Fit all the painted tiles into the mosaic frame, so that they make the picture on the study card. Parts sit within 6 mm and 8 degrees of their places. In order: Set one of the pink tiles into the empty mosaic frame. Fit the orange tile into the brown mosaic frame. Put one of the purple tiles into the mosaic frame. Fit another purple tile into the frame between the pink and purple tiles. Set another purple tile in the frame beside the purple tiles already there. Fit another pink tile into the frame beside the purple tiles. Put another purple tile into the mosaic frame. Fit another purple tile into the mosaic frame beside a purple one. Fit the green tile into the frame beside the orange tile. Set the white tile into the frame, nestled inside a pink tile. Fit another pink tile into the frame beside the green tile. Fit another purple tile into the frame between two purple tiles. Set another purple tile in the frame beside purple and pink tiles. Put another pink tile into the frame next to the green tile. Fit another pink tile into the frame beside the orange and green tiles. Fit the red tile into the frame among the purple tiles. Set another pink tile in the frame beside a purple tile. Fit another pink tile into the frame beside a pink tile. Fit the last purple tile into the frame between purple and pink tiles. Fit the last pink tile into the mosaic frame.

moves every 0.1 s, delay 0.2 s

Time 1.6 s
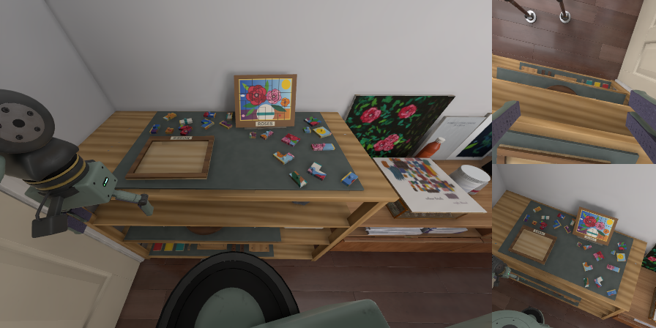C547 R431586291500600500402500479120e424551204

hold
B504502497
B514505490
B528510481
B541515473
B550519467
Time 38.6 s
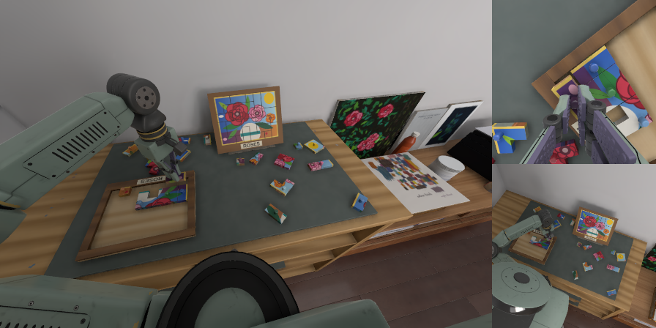C547 R445598333500600500458500409009e411554251

hold
R500500500
R500505501500501500500
R500510501
R500512500
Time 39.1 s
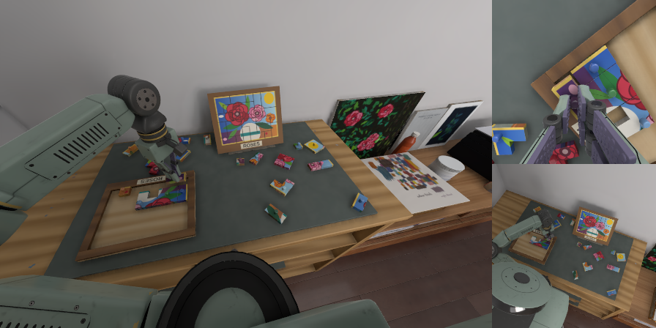C547 R445599333500600500458500409009e411555251

R500512500
R500509500
R500506500500500500510
R500503500500500500509
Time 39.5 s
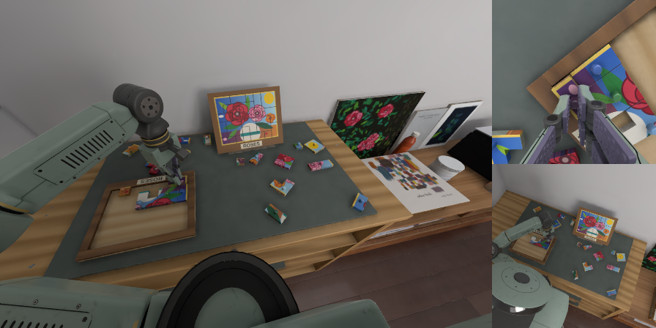C547 R445604333500600500458500409009e410557251

hold
hold
hold
hold
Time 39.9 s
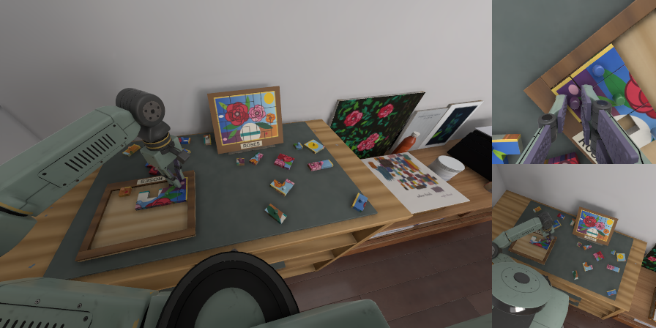C547 R445605333500600500458500409018e410557251

R500488500
R502477501500500500510
R510477505
R522485511
R536492519
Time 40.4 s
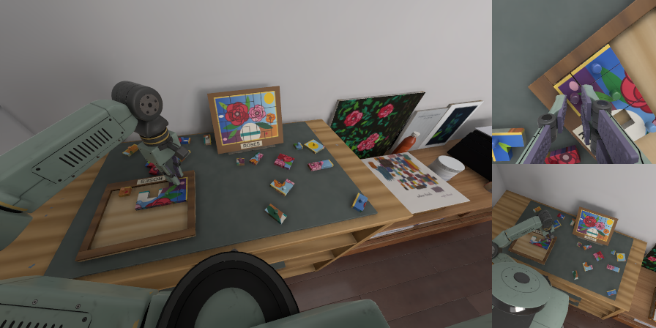C547 R446599334500600500458500409019e411554253

R549497525500501500500
R554500526
R554502526500501500500
R552504526
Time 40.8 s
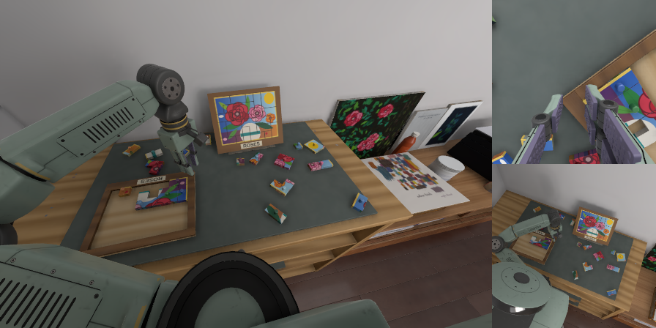C547 R463595342500600500457500410028e415548271

R549505525501501499500
R545505523501501499500
R539505520
R527504514e517495523
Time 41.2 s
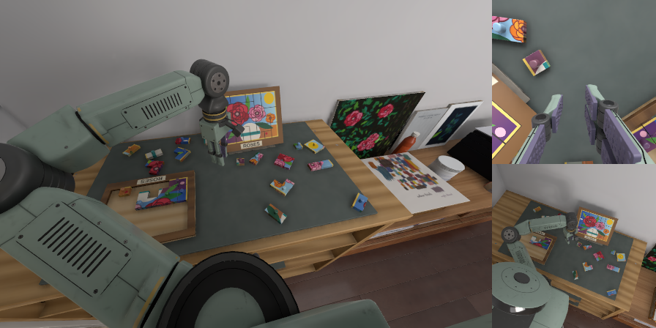C547 R485597353500600500456500410028e425546291

R517503508
R508501504
hold
hold
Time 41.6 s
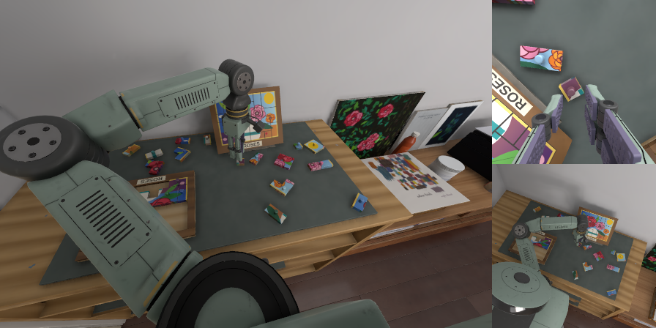C547 R496599359500600500455500410028e430544298

hold
hold
R500507500
R500514500
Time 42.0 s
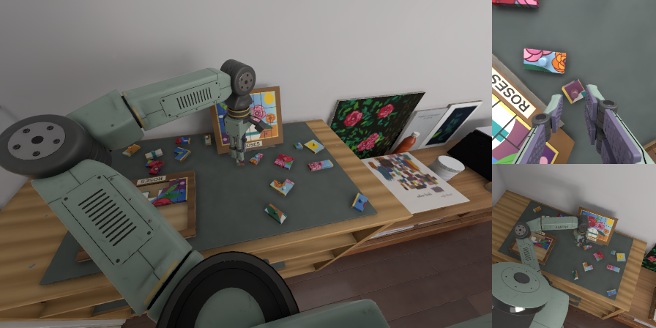C547 R496599359500600500455500410028e430544298

R500517500
R500514500500500500472
R500509500
R500505500
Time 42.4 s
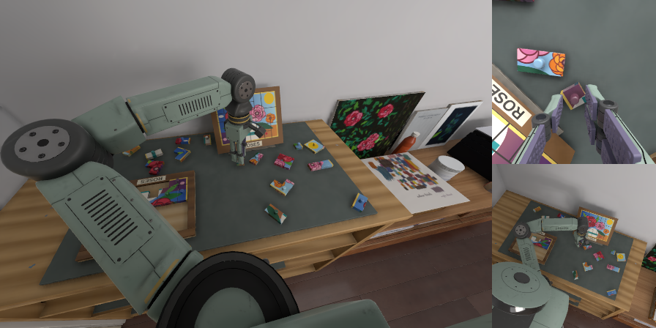C547 R496605359500600500455500410028e429547298

hold
hold
hold
hold
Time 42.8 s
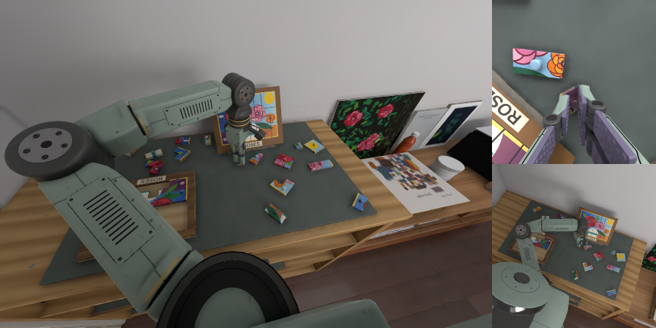C547 R496606359500600500455500410010e429548298

hold
R500489500
R498477499
R490474495
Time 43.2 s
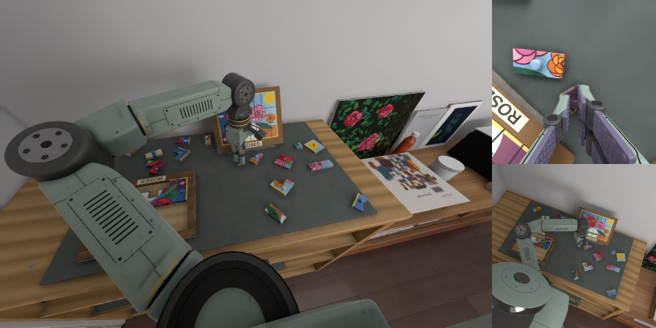C547 R496605359500600500455500411009e429547298

R479479491500499500500
R465486485500498500500
R454491479500497500500
R449496476499496500500
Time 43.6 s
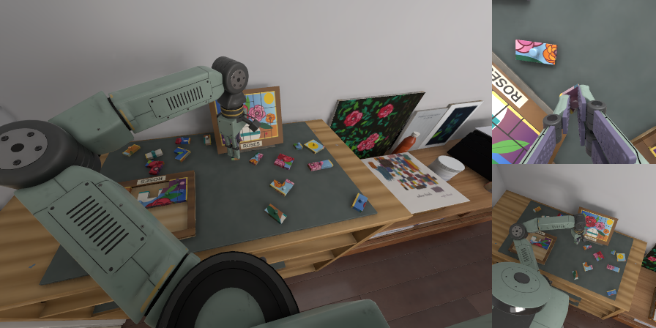C547 R487595355500600501457501410009e425544290

R448498476499496500500
R449500477499497501500
R448500477500497501500
R450502477499497501500
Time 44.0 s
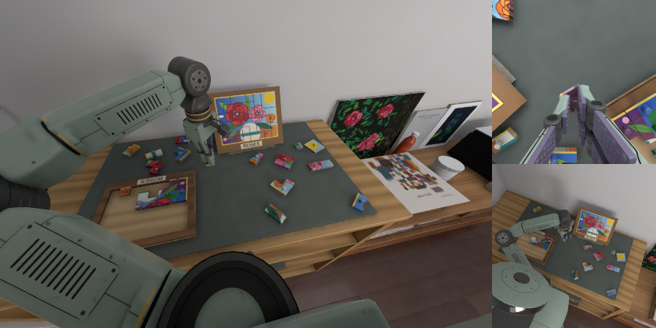C547 R465594345501600500462501408009e416547270

R454502479499497500500
R456503480500497500500
R460503482500497501500
R469504486e499502477
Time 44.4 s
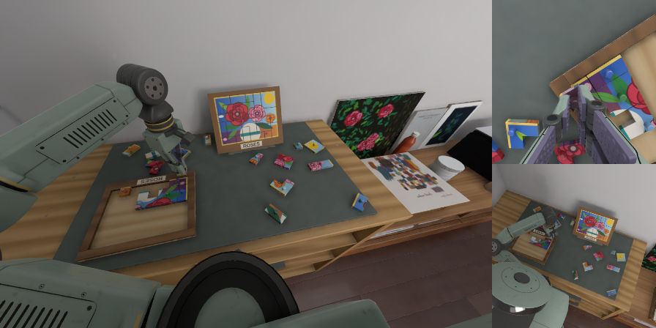C547 R445595335501600500466501406009e411553253

R479504491499499500500e500500485
R489506496e499503493
R495507498e499504497
R499505499e499504499
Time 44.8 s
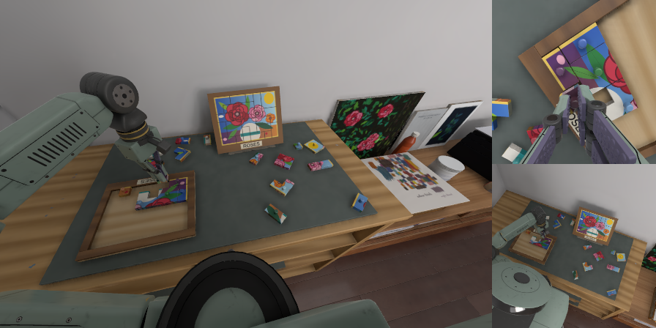C547 R435597331501600500468500405009e411554246

R500502500e500501500
hold
hold
R500505500
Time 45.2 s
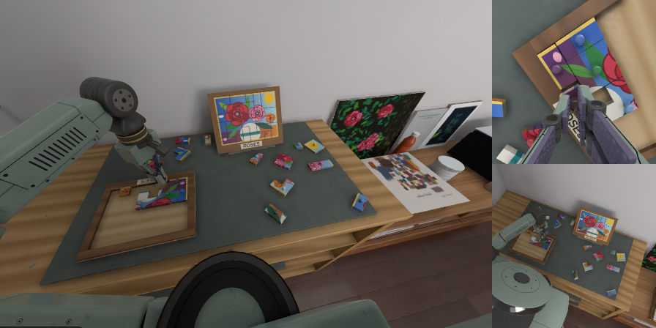C547 R434598330500600500468500405009e411555245

R500511500
R500513500
R500512500
R500509500
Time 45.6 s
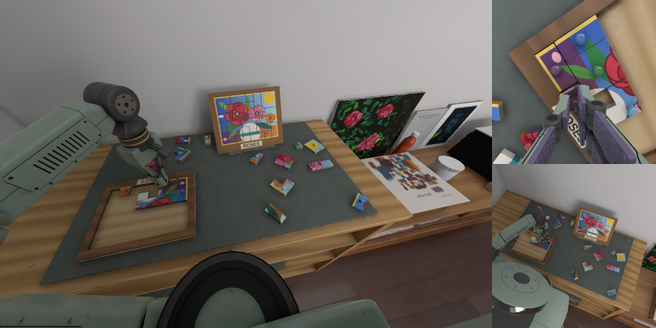C547 R434602331501600500468500405009e410557245

R500506500500500500510
R500503500500500500509
hold
hold
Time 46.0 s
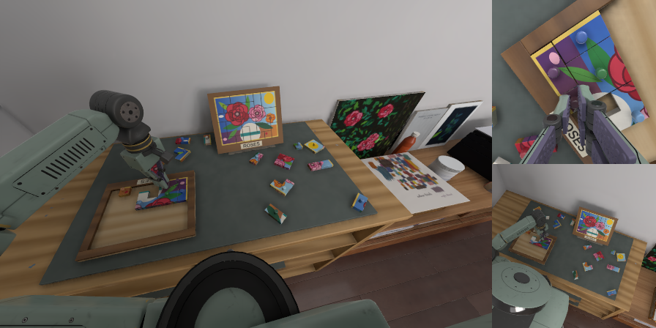C547 R434605331500600500468500405013e410558245

hold
hold
R500488500
R501477502500500500510
R502478511
